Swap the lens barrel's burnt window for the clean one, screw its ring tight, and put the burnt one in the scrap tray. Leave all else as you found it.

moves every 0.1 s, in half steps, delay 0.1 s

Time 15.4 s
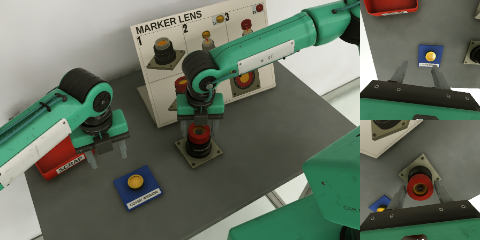C549 R512672383500600500600500492067e601598405 L460657352500600500593500538058e409602274

R502498498500618502500
R502498498500620502500e496468485
R504500499500620502500
R502498500500620500500e491464480
R502498498500618500500
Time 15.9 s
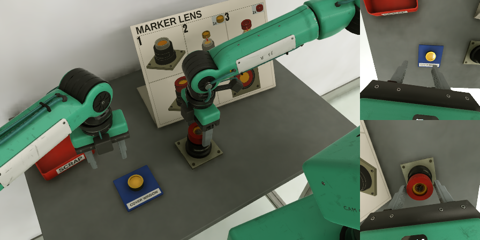C549 R512672382500600500526500403067e599587400 L460657352500600500593500538058e409602274

R502498498500620500500
R502498498500620500500e488462474
R502498498500620500500
R502498498502620500500
R504498499502618500500e481458465
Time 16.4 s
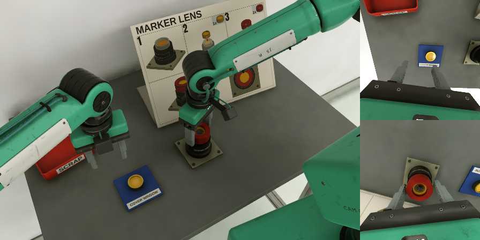C549 R512672382500600500433500426067e597578394 L460657352500600500593500538058e409602274

R502498498500620502500
R502498498500618502500
R504500499500612500500e474462456
R504498499500572500500
R502498498500526500460
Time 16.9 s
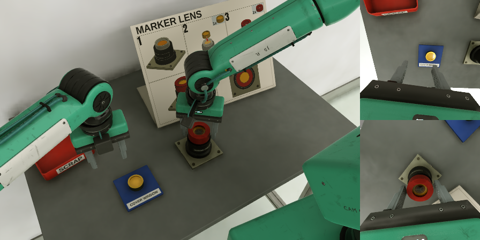C549 R512673382500600500405500532067e591566382 L460657352500600500593500538058e409602274

R502498500500504500460
R502500500500490500460
R502498500500448500490
R502498500500404500490
R502498500500384500490
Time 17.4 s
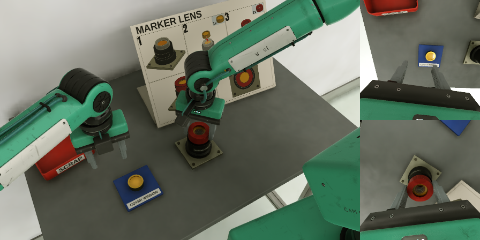C549 R512672382500600500402500522057e592567384 L460657352500600500593500538058e409602274

R502496500500378500500
R502496502500378500500e515546539
R500494502500378500500
R500494502502378500500
R498494500502378500500
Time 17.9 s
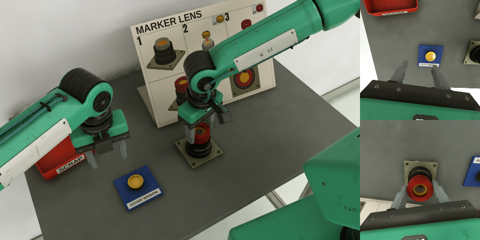C549 R513672382500600500435500424057e597579395 L460657352500600500593500538058e409602274

R498494500500380500500e508540525
R498494500500380502500
R498494498500380502500
R498494498500378502500e503538519
R498494498500378502500
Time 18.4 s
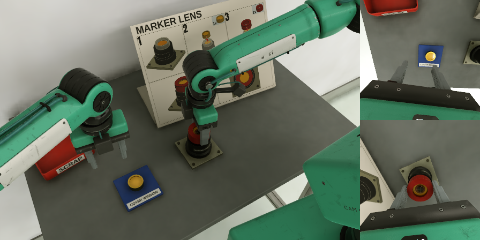C549 R513672383501600500549500413057e600591402 L460657352500600500593500538058e409602274

R499494496500376500500
R499494496498378500500e502536514
R499494496498380500500
R501494494498378500500
R501494494500376500500e501528510
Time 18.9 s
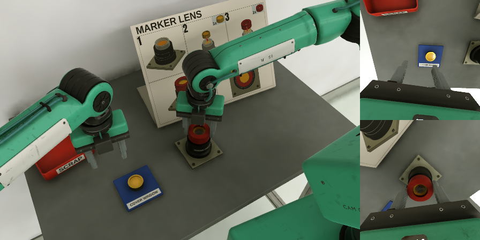C549 R512672383500600501600500506057e601601406 L460657352500600500593500538058e409602274

R503494494500380498500
R503494494500380498500
R505494497500378498500
R505494497500388498500e497522506
R505494497500428498500
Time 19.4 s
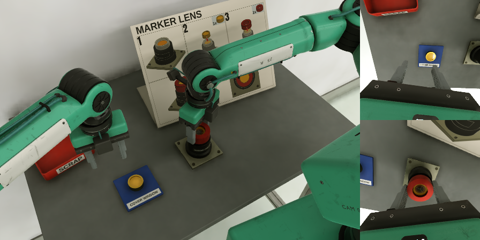C549 R512672383499600500539500592057e602607408 L460657352500600500593500538058e409602274

R507494497500472498500
hold
hold
R504498499500500500500
hold
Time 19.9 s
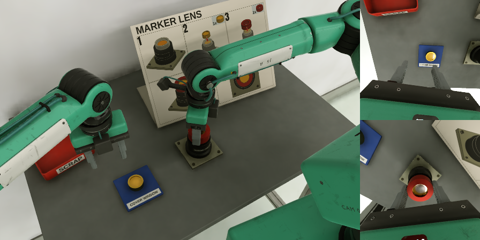C549 R512672383500600500518500598057e602608408 L460657352500600500593500538058e409602274

hold
hold
R502498498
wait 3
R504498499500500500510
R504496499
R506496499500510500500
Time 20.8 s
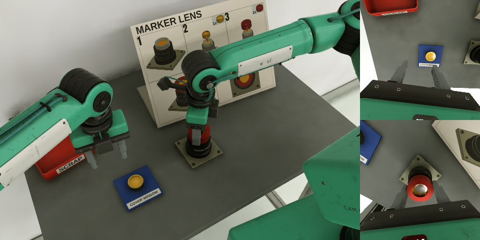C549 R512672383500600500518500598067e602608408 L460657352500600500593500538058e409602274

R504496499500552500500
R504498499500594500500
R502498498500614500500e497478493
R502498498500620500500
R502498498500620500500e495474491
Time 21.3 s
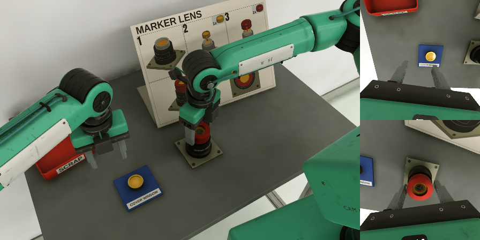C549 R512672382500600500569500572067e602605408 L460657352500600500593500538058e409602274

R502498500500620500500
R502498500500620502500e497470490
R502498498500620502500
R503498496500620500500
R502498498500618500500e494472487
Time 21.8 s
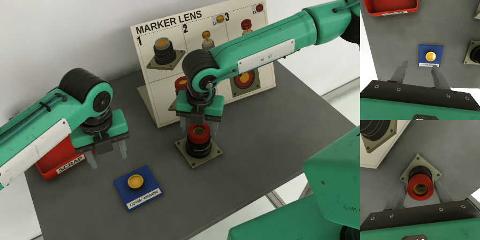C549 R512672382500600500591500459067e601596404 L460657352500600500593500538058e409602274

R502498498500618500500
R502498498500620502500
R502498498500618502500e493464481
R504498499500620500500
R502498498500620500500
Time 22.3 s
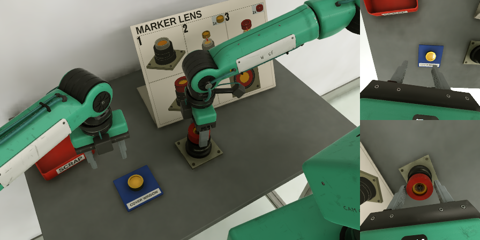C549 R512672383500600500505500400067e599586399 L460657352500600500593500538058e409602274

R502500498500620500500
R502498500500620500500e484460471
R502498498500620500500
R502498498502620500500
R502498498500618500500
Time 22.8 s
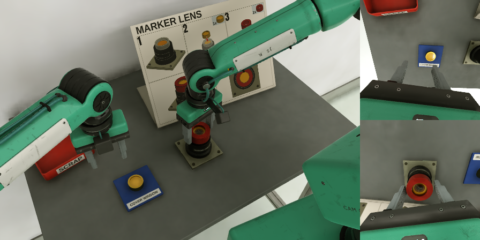C549 R512672382500600500412500453067e596575392 L460657352500600500593500538058e409602274

R502498498500618500500e477458460
R502498498500610500500
R502498498500572500500
R502498498500526500460
R504498501500504500460
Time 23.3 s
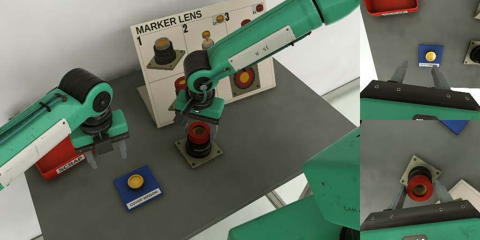C549 R512672382500600500406500535067e592567384 L460657352500600500593500538058e409602274

R502498500500490502460
R502498500500448500490
R502496500500404500490
R502496500500384502490
R502494500500380502500e519544539
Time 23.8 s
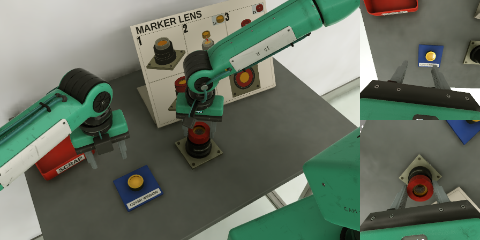C549 R512672382501600500400501492057e595573390 L460657352500600500593500538058e409602274

R500494502500376502500
R500494502500376502500
R500492500500380502500
R498492500500380502500e510542528
R498492500500378500500e509538523
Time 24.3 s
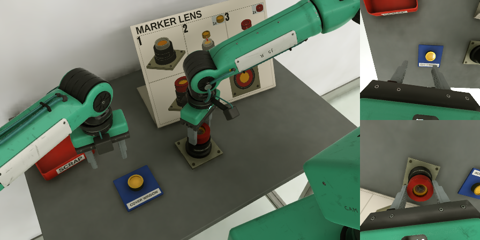C549 R513672382501600500464500407057e599584399 L460657352500600500593500538058e409602274

R498492500500378502500e507540521
R498492498500378502500e507540521
R498492498500378500500e505540521
R498492498500378500500e503540519
R499492496500380500500e504536515
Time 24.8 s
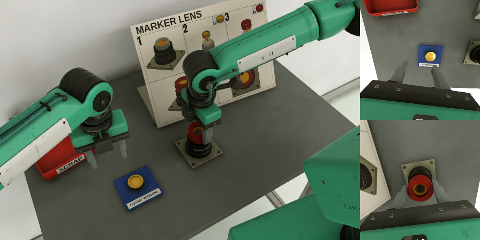C549 R513672383501600501559500420057e600592403 L460657352500600500593500538058e409601274

R499492496498380500500e502532512
R501492496498378500500e500532512
R501492494498378500500e500534512
R501492494498378500500e501532510
R503492494500378498500e499528508
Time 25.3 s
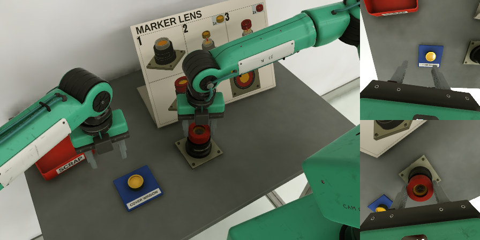C549 R512672383500600501599500517057e602601406 L460657352500600500593500538058e409602274

R503492494500378498500e497528508
R505492497500376498500e497528508
R504498499500386498500e497522506
R504500499500430500500
R504498499500474500500
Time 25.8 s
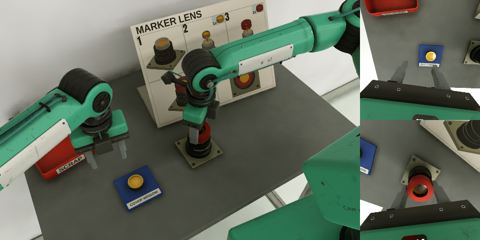C549 R512671383500600500529500596057e602607408 L460657352500600500593500538058e409602274

hold
hold
R504484499
R504468499 L506498501
R510446499 L521498509
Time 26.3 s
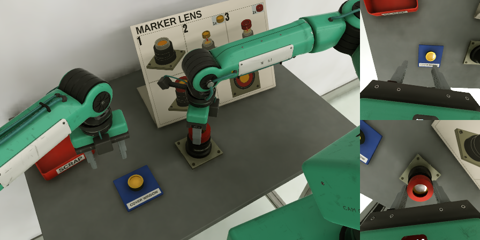C549 R512669383500600500518500598057e602606408 L460657352500600500593500538058e409602274

R520434503 L540498520
R551446511 L562500533
R582468520 L580502544e530464585
R599486527 L590502549
R603494527e601506503 L592502550
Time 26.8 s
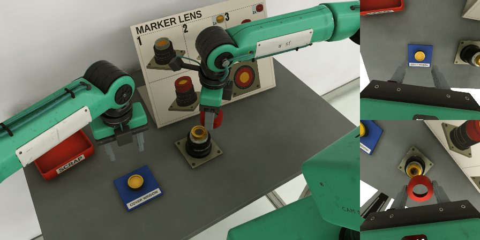C549 R524658386499600500518500598057e619603409 L474657360500600500593500538058e416594292

R599498525e600506496 L588502547
R599496525e600508490 L586502547
R601496525 L590502549
R599498525 L590502549
R598498524 L588506547e565488582
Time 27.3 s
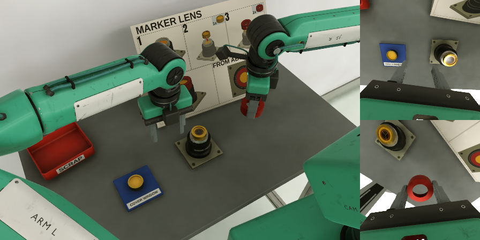C549 R551657393499600500518500598057e647606406 L498658374500600500593500538058e430588316

R594498524 L579512542e562494574
R572498517 L555522528e543504553
R549498511 L528528516
R523496505 L508520503
hold
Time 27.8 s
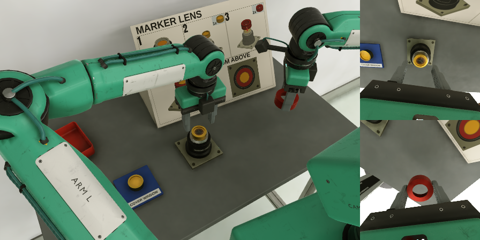C549 R571657399499600500518500598057e664610400 L513664383500600500593500538058e440589328

hold
L498498498
hold
hold
R496498497 L496498497
hold
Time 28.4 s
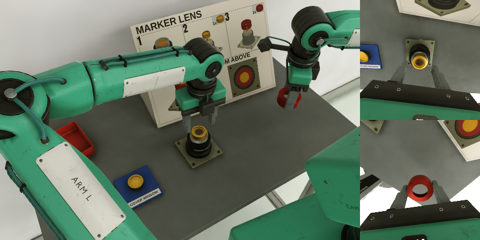C549 R571657399500600500518500598057e664610400 L513664383500600500593500538058e439589328

R496498497
hold
hold
hold
L498514498
L501528496
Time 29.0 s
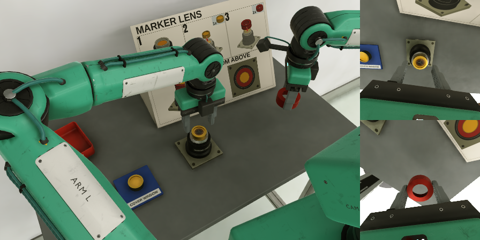C549 R570657399500600500518500598057e664610400 L512664383500600500593500538058e439589328

L501534496
L501528496
L500518498
L500504498
R501498496
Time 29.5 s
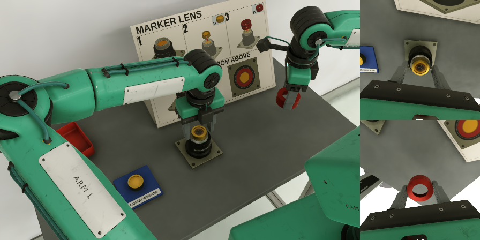C549 R570657399500600500518500598057e664610400 L513671382500600500593500538058e439592330

L500498498500500500460
L500498498500500500460
L498498498500500500460
L499498496500500500490
L501498496500500500490
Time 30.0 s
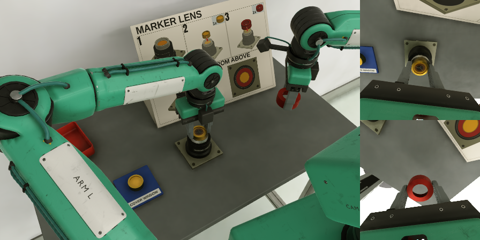C549 R571657399500600500518500598057e664610400 L513672383500600500593500538038e439592330

L500498498500500500490
hold
hold
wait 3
L499480496
L494460497
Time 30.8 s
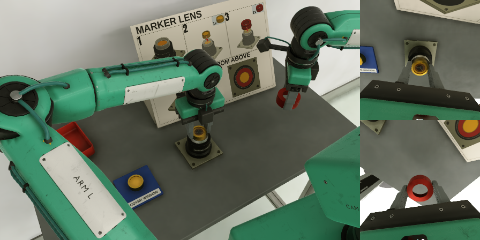C549 R570657399500600500518500598057e664610400 L513670382500600500593500538038e439592330

L466452497e484482471
L434462496
L406480494
L394500495
L388510494e446524440
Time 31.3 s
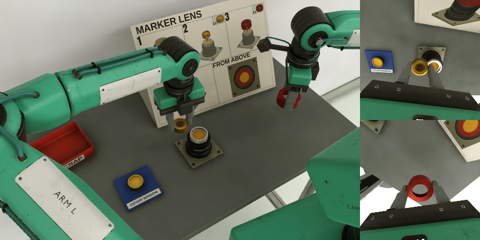C549 R571657399500600500518500598057e664610400 L497663382501600500593500538038e432590321

L390510494e454520441
L390508494e458524443
L389508496e461528448
L389508496e467526451
L389508496e470526453
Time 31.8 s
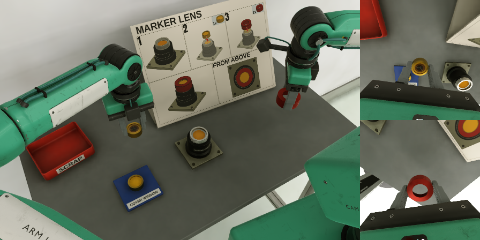C549 R570657399500600500518500598057e664610400 L467666381501600500593499538038e419597304

L390510494e474526456
L392510494e479524461
L393508497e483524467
L391508496e486520472
L391510496e488518474
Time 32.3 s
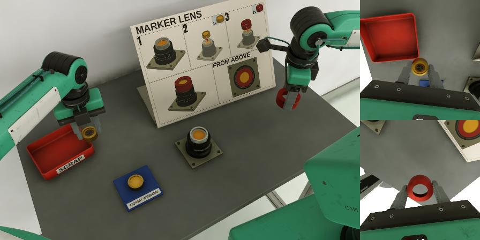C549 R570657399500600500518500598057e664610400 L438669380501600500593499538038e412604292

L398512495e490518482
L422518497
L452520497
L480514499
hold
